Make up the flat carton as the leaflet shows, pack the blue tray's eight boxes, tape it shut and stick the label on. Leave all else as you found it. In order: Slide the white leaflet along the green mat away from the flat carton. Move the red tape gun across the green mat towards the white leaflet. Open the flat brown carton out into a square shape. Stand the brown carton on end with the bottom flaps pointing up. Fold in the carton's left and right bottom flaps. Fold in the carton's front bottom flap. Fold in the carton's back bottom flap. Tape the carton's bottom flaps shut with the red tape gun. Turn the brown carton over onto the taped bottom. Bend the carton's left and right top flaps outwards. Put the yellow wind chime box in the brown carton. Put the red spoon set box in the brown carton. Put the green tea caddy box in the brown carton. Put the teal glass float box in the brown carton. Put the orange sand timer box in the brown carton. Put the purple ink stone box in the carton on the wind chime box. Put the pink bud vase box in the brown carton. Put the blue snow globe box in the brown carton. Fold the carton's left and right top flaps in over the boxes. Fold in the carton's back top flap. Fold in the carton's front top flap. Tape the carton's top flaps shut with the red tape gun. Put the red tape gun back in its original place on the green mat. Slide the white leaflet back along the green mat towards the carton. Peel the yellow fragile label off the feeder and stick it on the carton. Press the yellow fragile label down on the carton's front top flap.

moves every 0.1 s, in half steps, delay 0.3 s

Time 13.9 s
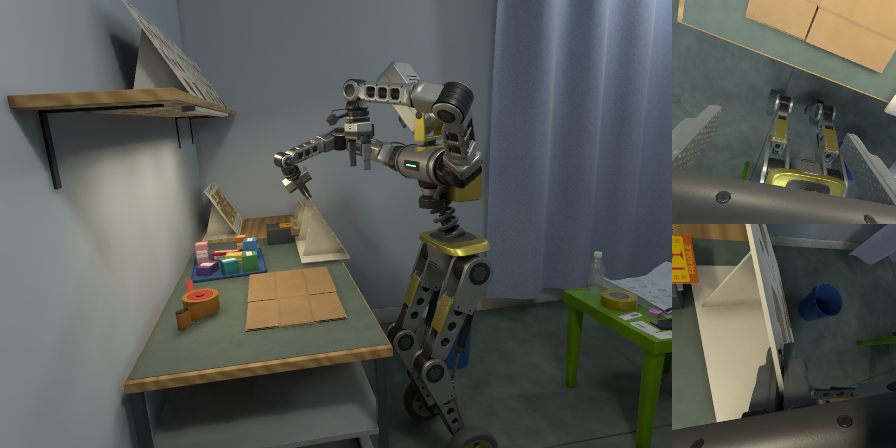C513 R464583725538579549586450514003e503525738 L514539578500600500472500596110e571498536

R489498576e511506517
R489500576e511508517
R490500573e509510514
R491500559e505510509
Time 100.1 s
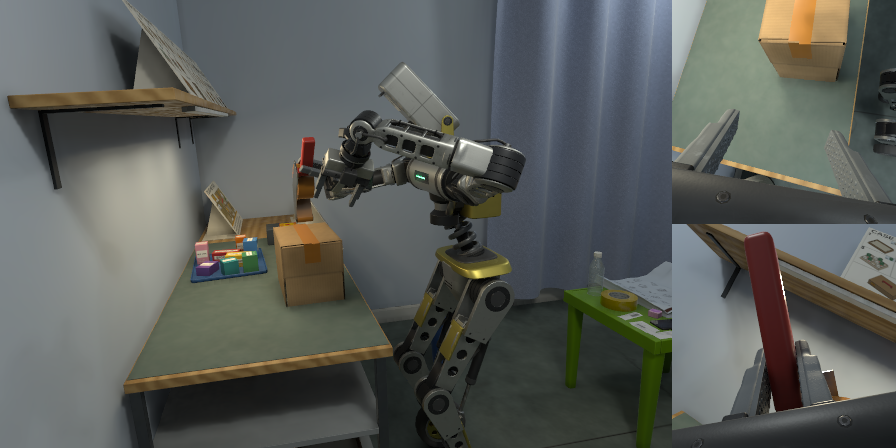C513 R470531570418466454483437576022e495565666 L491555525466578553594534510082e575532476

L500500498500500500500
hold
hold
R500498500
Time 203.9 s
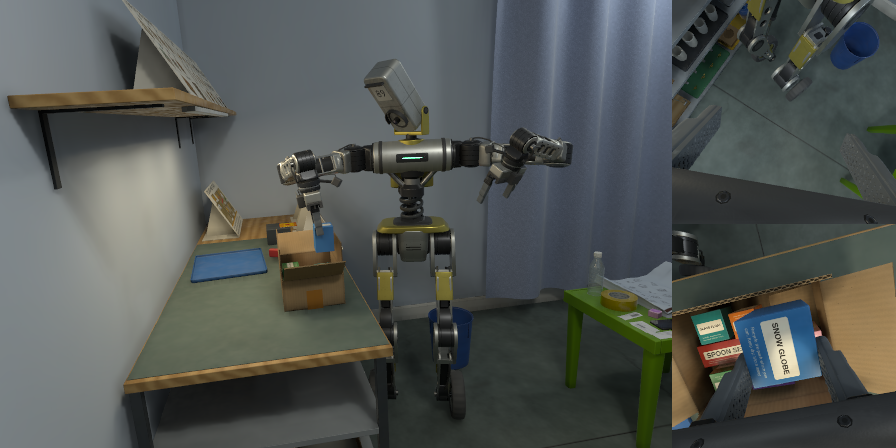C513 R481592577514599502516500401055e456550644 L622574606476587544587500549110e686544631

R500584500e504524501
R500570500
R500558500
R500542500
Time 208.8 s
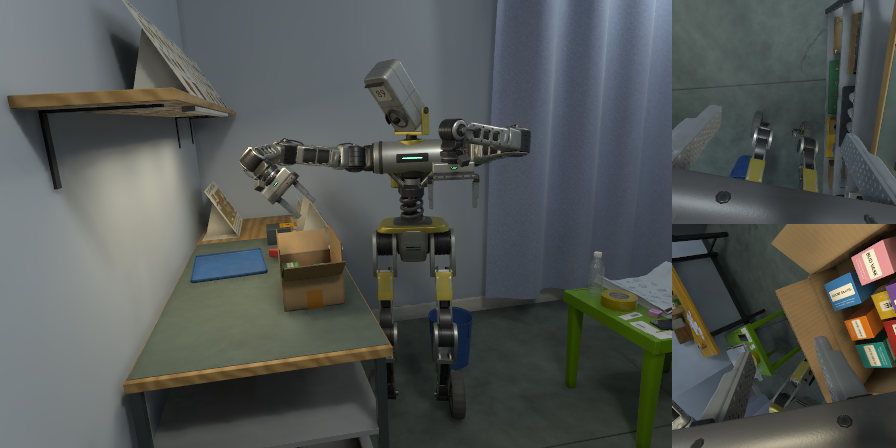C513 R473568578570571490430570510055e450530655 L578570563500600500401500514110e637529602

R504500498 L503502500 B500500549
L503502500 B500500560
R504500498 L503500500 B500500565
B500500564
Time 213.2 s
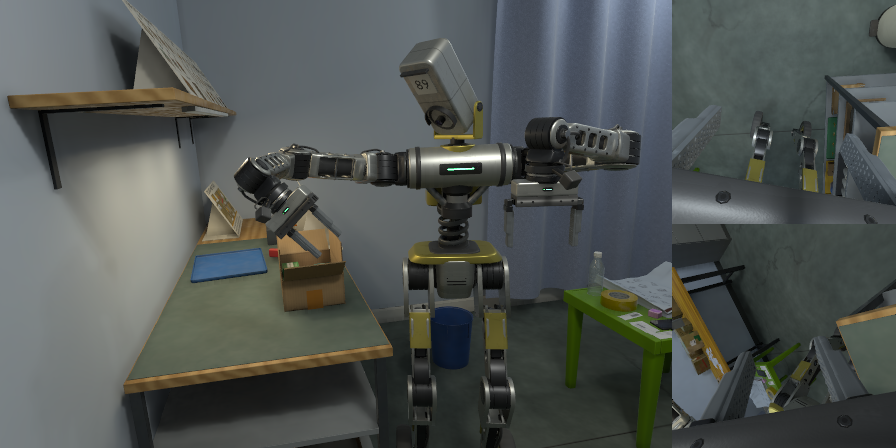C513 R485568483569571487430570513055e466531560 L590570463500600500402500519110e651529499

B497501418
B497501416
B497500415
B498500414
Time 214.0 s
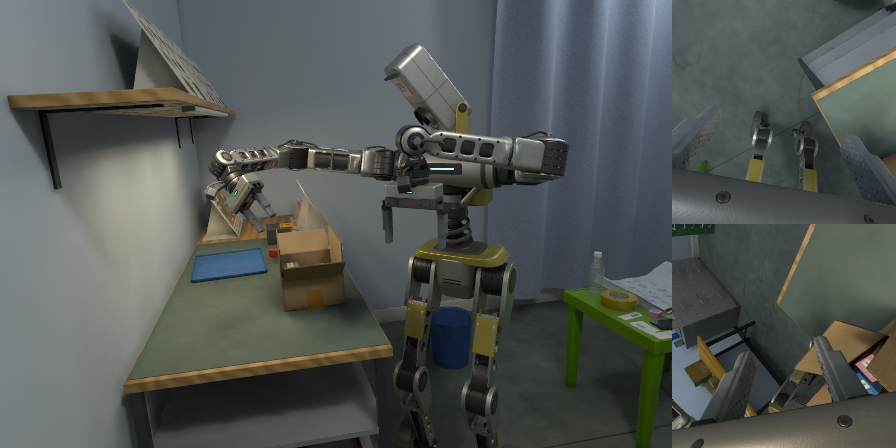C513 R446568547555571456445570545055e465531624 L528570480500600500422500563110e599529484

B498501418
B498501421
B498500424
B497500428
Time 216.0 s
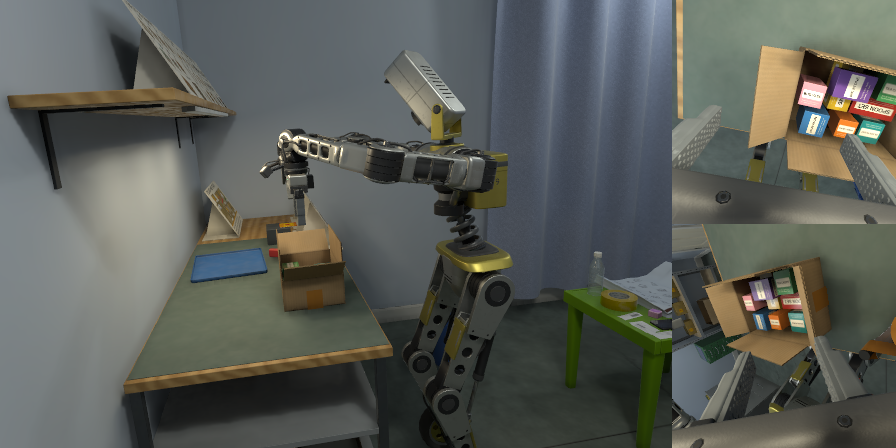C513 R452568658511571430489570570055e518531702 L469570552500600500484500599110e524529508

hold
R500504500 L500504500
R500518500e500518500 L500518500e500518500
R500532500e500534500 L500534500e500534500
R500540500e500542500 L500540500e500542500
R500532500e500534500 L500532500e500534500
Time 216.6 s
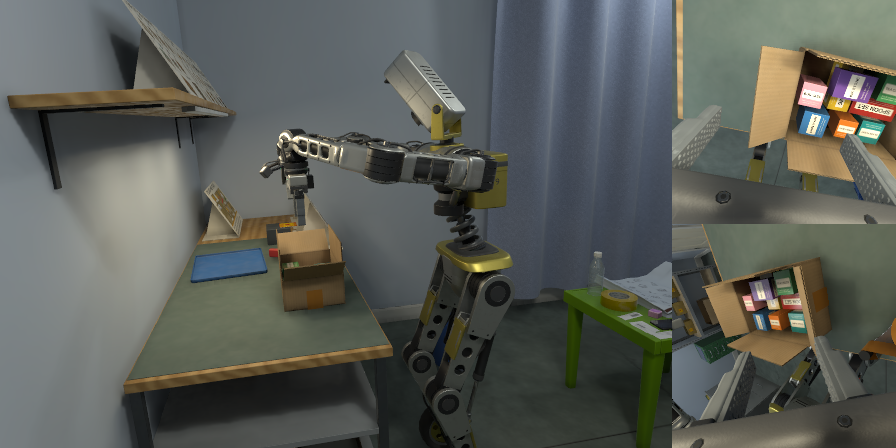C513 R452568658511571431489570570055e518532702 L469571552500600500484500599110e524531507

R500518500e500520500 L500518500e500520503
hold
R500500500
hold
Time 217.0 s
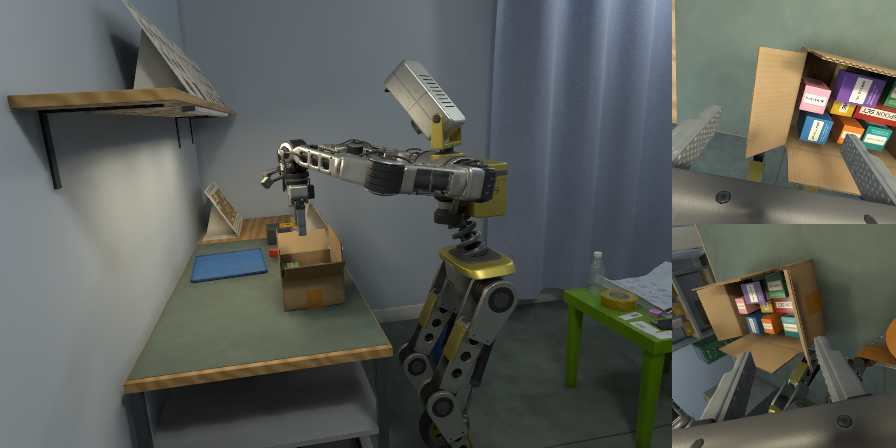C513 R452576658511571430489570570055e518539702 L469578552500600500484500599110e524538508

hold
hold
E512501
E539503
E573505
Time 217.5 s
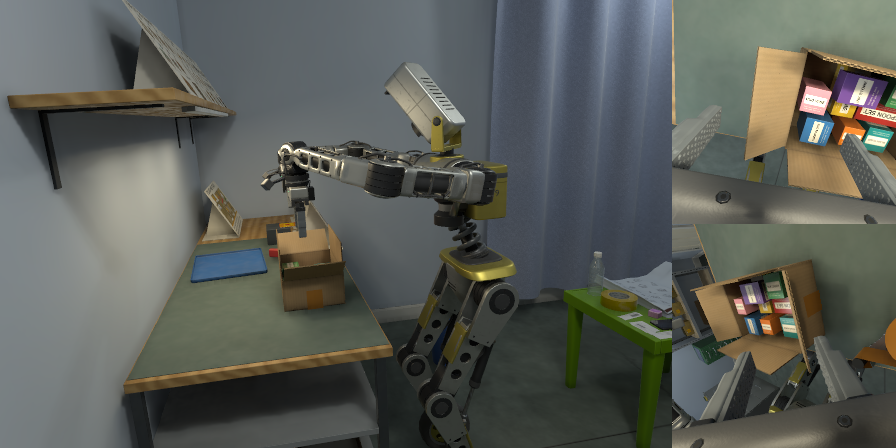C513 R452576658511571431489570570055e518539702 L469579552500600500484500599110e524538508

E599506
E607506
E594505
E562504
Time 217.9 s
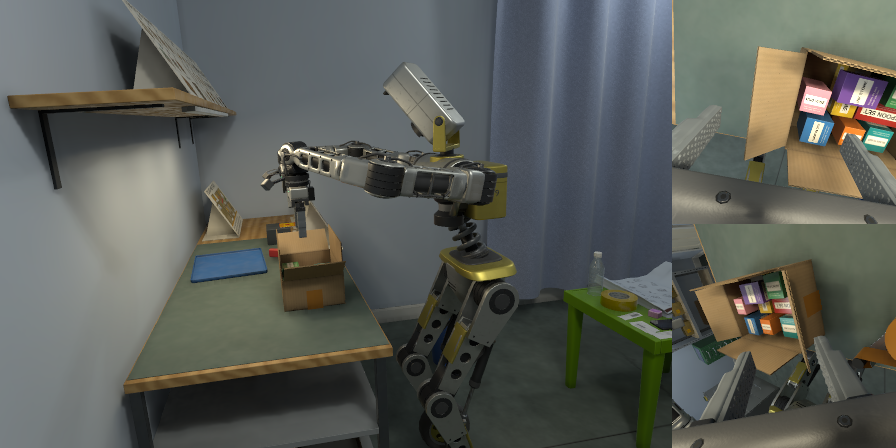C513 R452576658511571431489570570055e518539702 L469579552500600500484500599110e524538508

hold
hold
hold
hold
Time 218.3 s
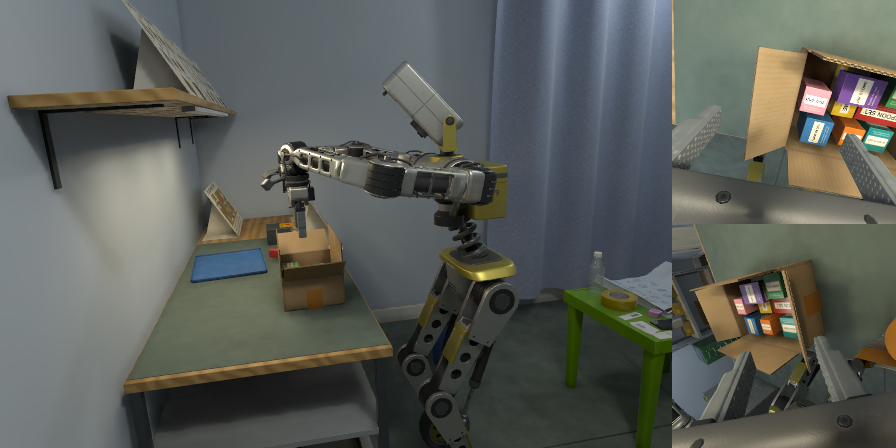C513 R452576658511571431489570570055e518539702 L469579552500600500484500599110e524538508

hold
hold
R501532492 L502536498
R501562486 L502574494
R501578484 L501594492
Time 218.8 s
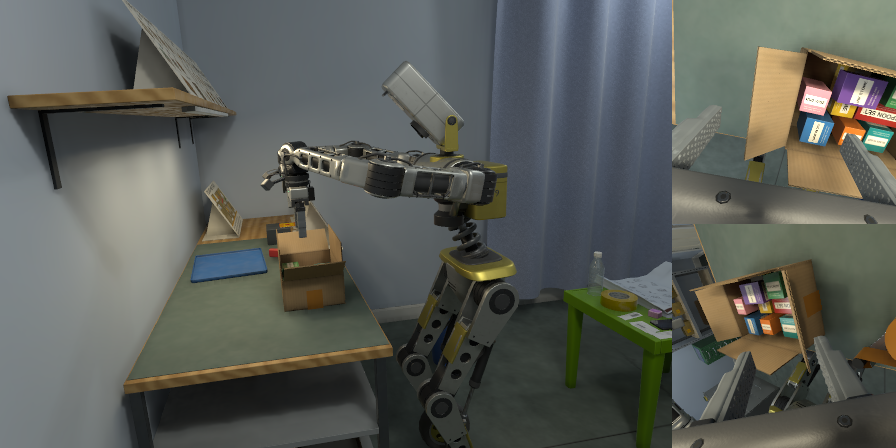C513 R452576658511571431489570570055e518539702 L469579552500600500484500599110e524538508

R501576482 L502590494
R503576482 L502582496e501534492
R503576484 L500570498
R503576484 L500542500
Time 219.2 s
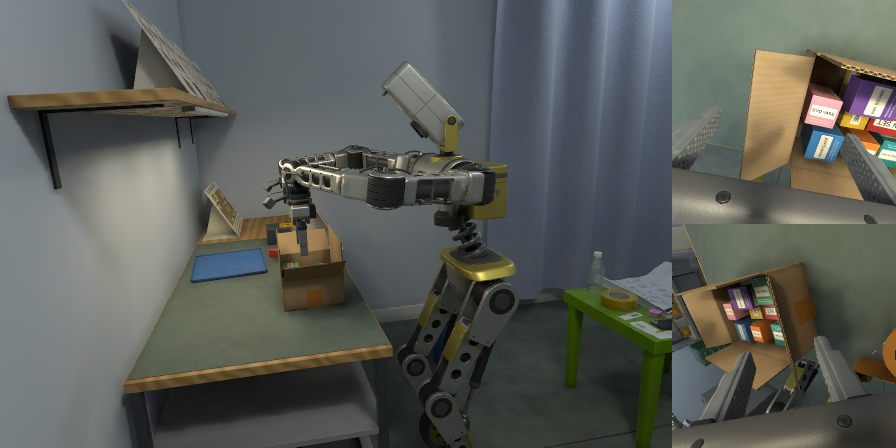C513 R453591654511571430489570570055e518545703 L469596551500600500484500599110e524547505

R503574482
R502566476 L500500500
R504554470e494536492 L500500502
R506520470 L497500514
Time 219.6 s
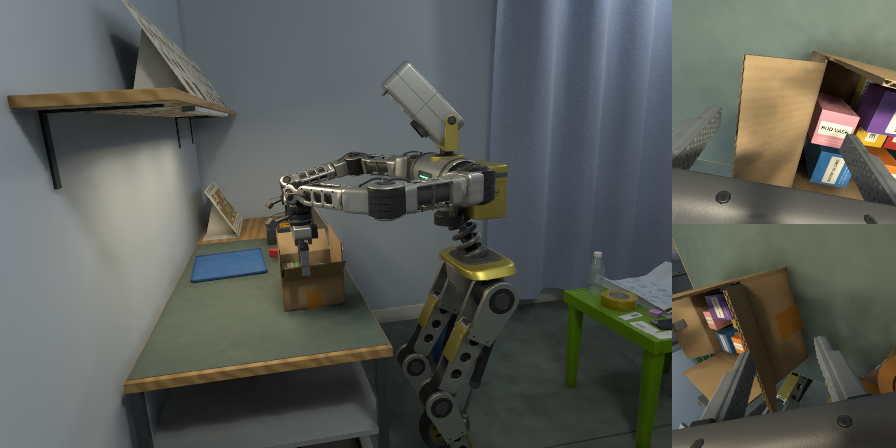C513 R453607650511571430489571570055e516551701 L469605551500600500484500599110e524551504

R504486472 L496496530
R504466470 L494484538
R506468466 L495472540
R506472462 L493468549
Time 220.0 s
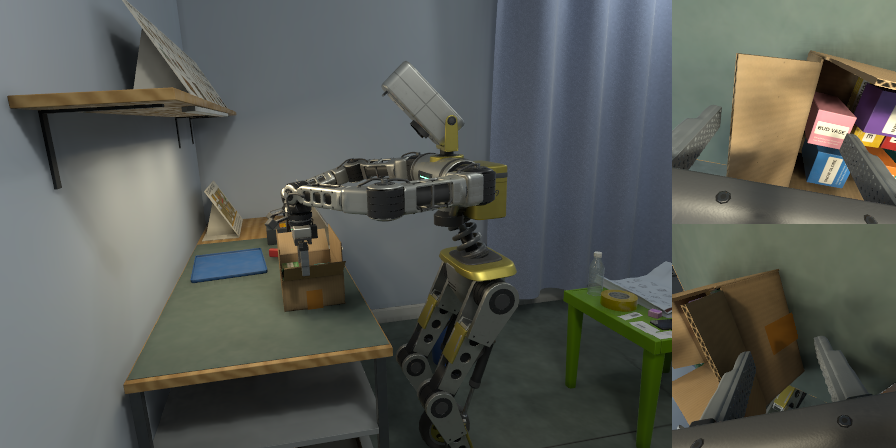C513 R454612644511571430489570570055e516555701 L469605554500600500484500599110e523551506

R505478458 L492472557
R505486454 L490480561
R507492451 L492490561e485488549
R507504453 L492498557
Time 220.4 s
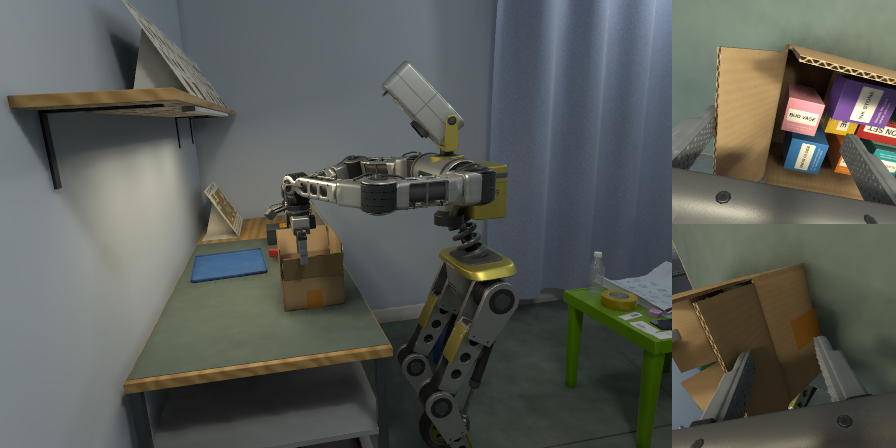C513 R456606636511571431489570570055e515552700 L467599564500600500484500599110e520548514

R505514456 L493504549
R505524460 L493510543
R506528462 L492514539
R506532466 L494516532
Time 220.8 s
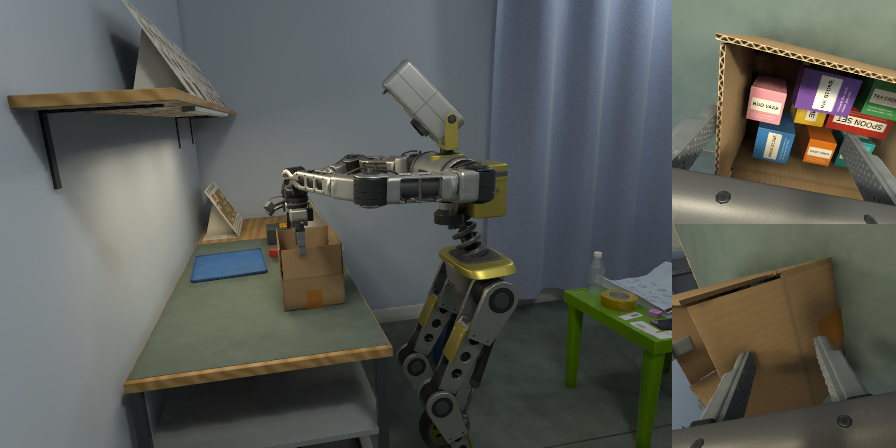C513 R457606627511571430489570570055e513552698 L466598576500600500484500599110e516547525

R506536470 L496518528
R503540480 L496520526
R501542488e493512488 L496524526
R503546490e489514487 L496532524
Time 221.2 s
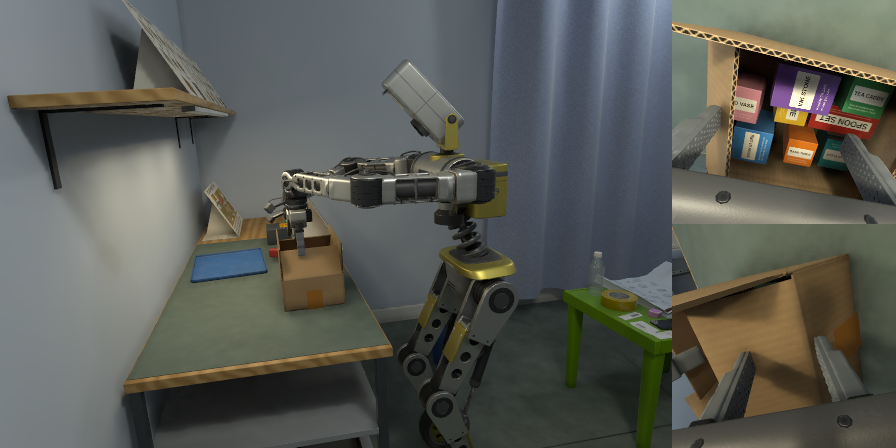C513 R458612619511571430489571570056e511555695 L464601583500600500484500599110e515548532

R504546494 L495536522
R504532494 L495540520e498514524
R504520494 L495540518
L497538514
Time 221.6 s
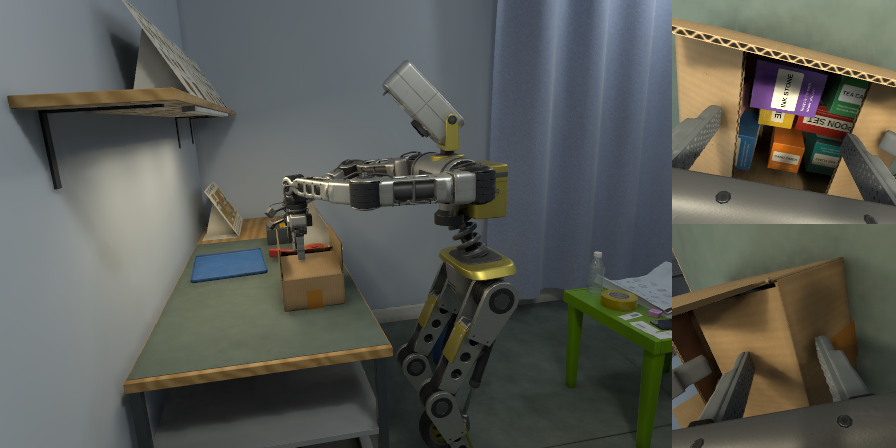C513 R458618619511571430489570570057e510557694 L464607588500600499484501599110e514552537

L499536510
L498524504
hold
hold
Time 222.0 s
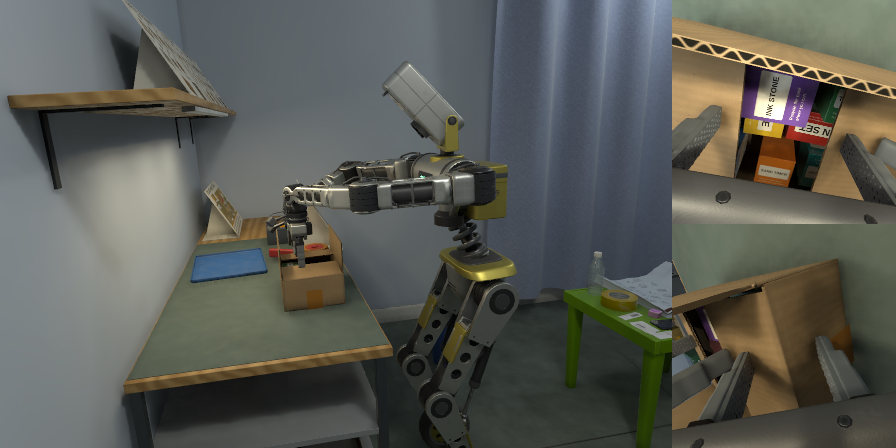C513 R458620619511571431489570570057e510557693 L463614591500600499484501599110e514555541

hold
R509478521
R521454549498496504490
R540448558500480530486
R563460546504462558481
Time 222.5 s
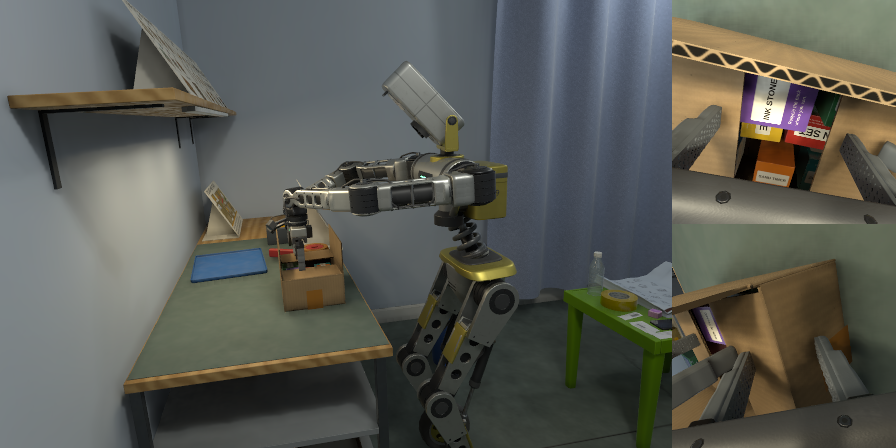C513 R458620619511572431489570571056e511557695 L463615591500600499484501599110e514556541

R578466533506454572500e587478579
R584468529507452576485e599482570
R586468527507450574500
R584468525507452574488
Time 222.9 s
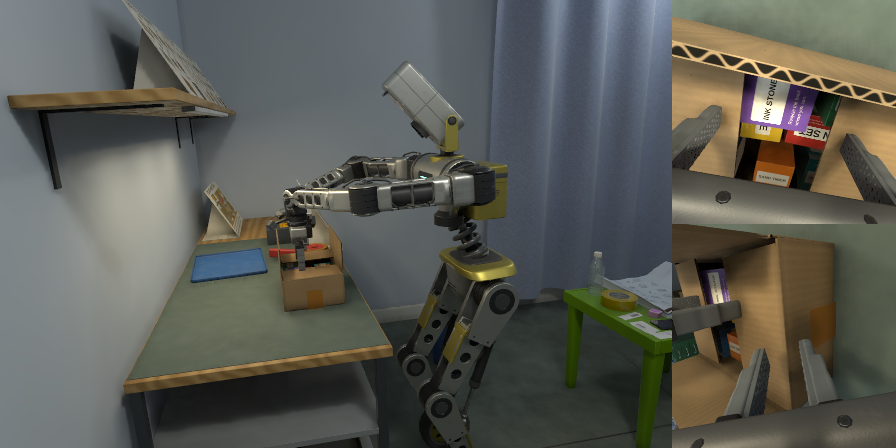C513 R469610630502574433457561567027e526552710 L463615591500600500484500599110e514556541

R577470511506456570500
R570474492506460560500
R547480453504474536500
R525486416
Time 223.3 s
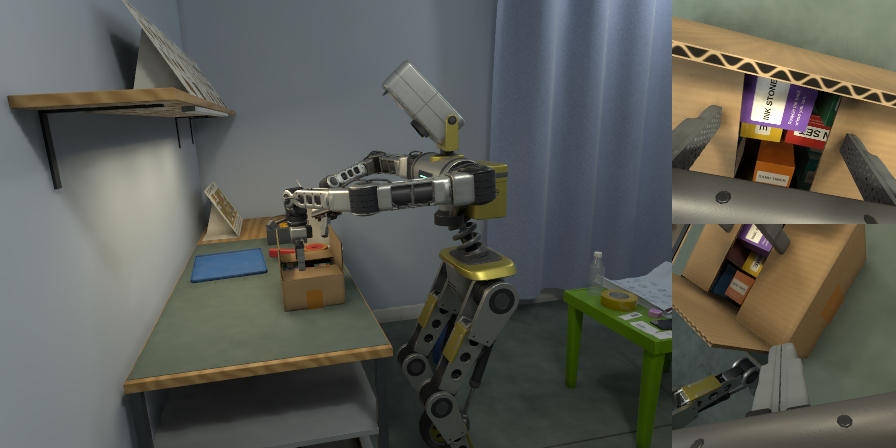C513 R486603635483574434413521545000e549551722 L463615591500600500484500599110e514555541

R511492393
R503492394
R486496431e421488461 Le500504500
R464498470
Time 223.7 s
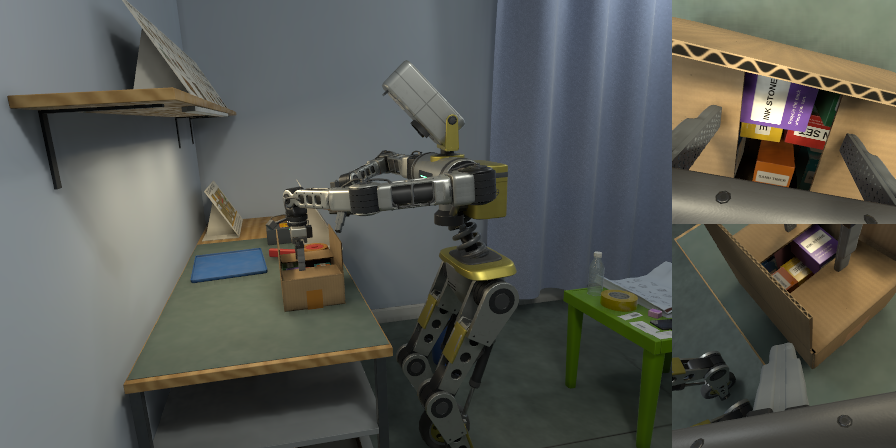C513 R495599623477571433405499532000e542551720 L463615591500600500484500599110e514555541

R449498487496498500500
R441500484494494502500
R437506480492490502500
R438514478490490505500
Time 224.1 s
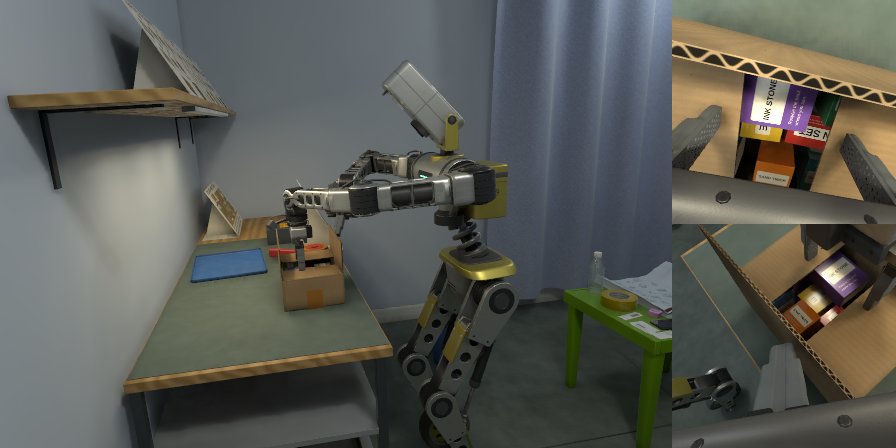C513 R491598611478571433405500532000e530550713 L463615591500600500484500599110e515556541

R447528483490492505500
R455542491490492505500 L500498502
R466548496 L500458496
R472548498 L501416488
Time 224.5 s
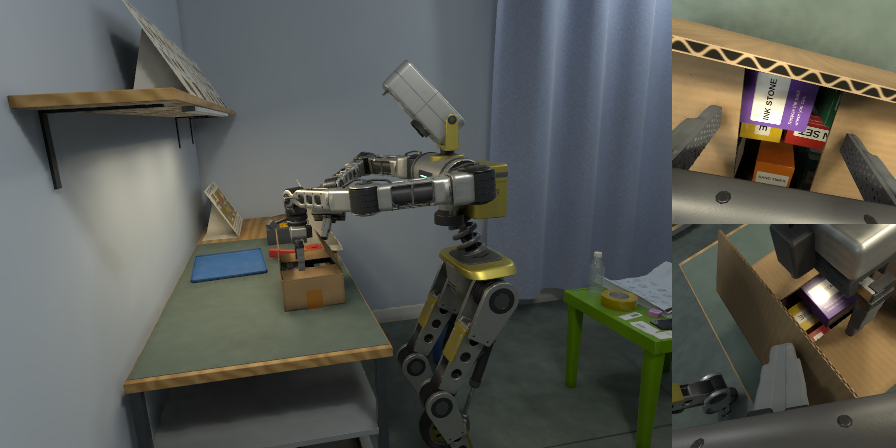C513 R481601607482567428403501525000e523552709 L463615591500600500484500599110e514556541

R474542502 L499394478
R474536504 L497402478
R480522505 L497440488e502462496
R494514504e496500496 L500478496
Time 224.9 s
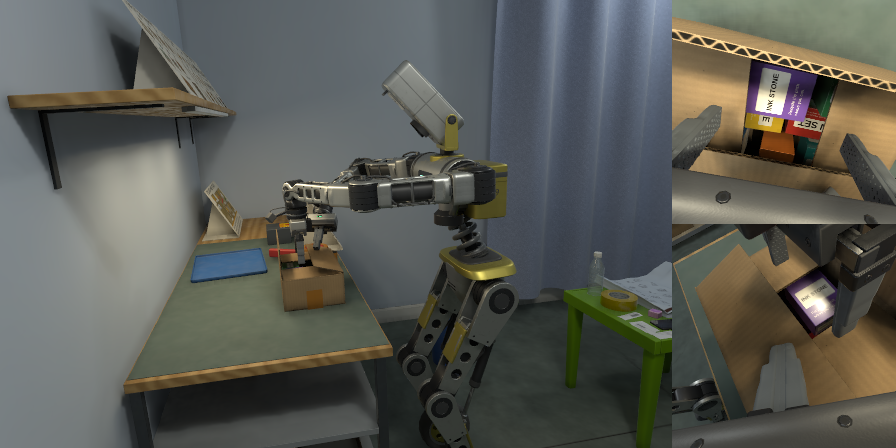C513 R475609606484564425402501521000e521557706 L463604590500600500484500599110e514549538

Re500494502 L500498498
hold
hold
hold
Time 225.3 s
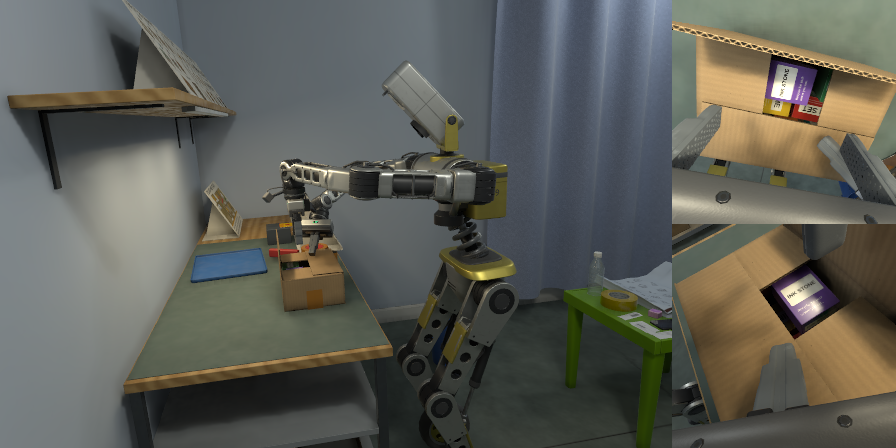C513 R472612606483564425402500522000e520558705 L463593587500600500484500599110e515544537

hold
R502512504 L491488491507530510491
R502516504 L481476483513562519479
L476476475520582525500
L475486478522588527488
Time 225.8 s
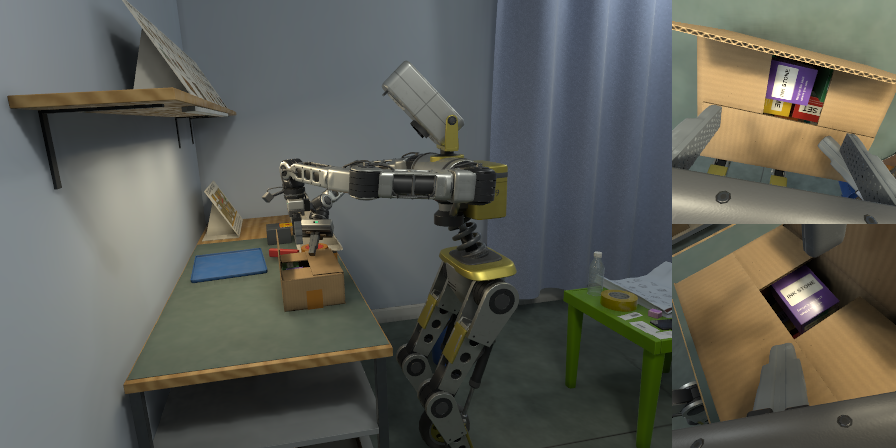C513 R472612606483563425402499522000e520558705 L462592587498600502492498600108e515544535

L475490478522592529500e514518433
L475490478520592529489
L477488477520592529500
L478494475520592527492
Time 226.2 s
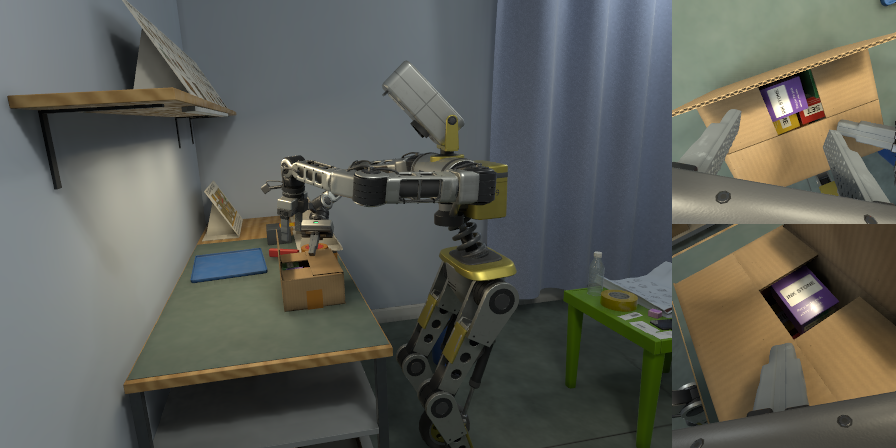C513 R471612606482563424402499522000e520558705 L458588582486596522553489584077e517547521

L481504477518582525500
L485518483513566521500
L491544491509538513500
L500562498
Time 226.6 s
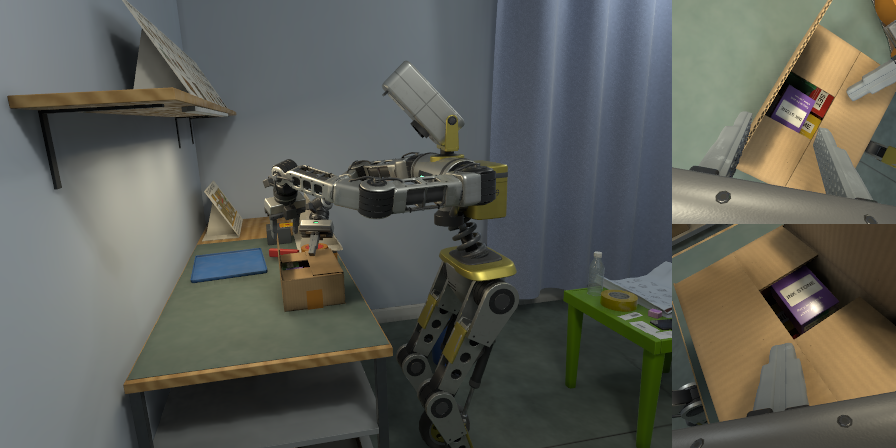C513 R471612606482563424402499522000e520558705 L453587577489589544594495533058e519553515

L516546503500502500500e509518481
L535516508
L547502515
L551508519
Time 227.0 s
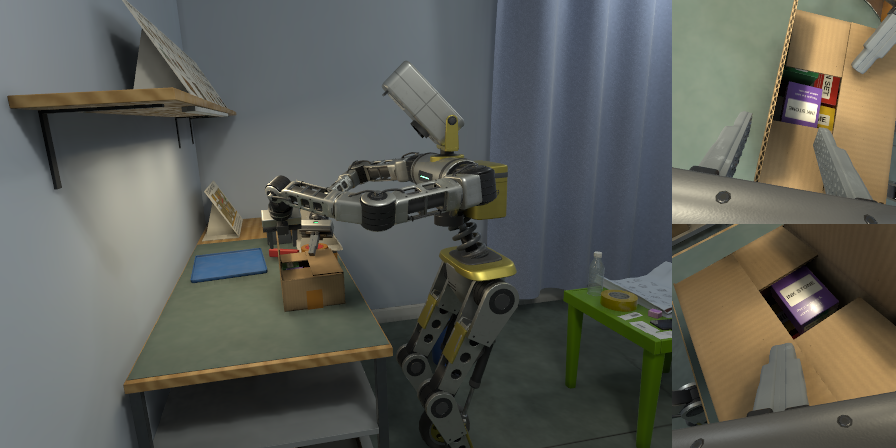C513 R471612606482563424402499522000e520558705 L454597576492586550599500516058e520559513

L553518519
L555528519
L551542517
L543550513
